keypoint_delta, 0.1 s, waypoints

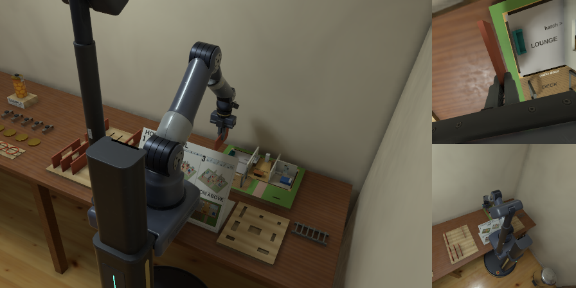R 99 937 1392, 0 100 0, 91 0 -41, 5. Base. Camera 1062, 5 57 82, 100 -8 0

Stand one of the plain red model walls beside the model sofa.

R532540497506499499497499503 B501501500
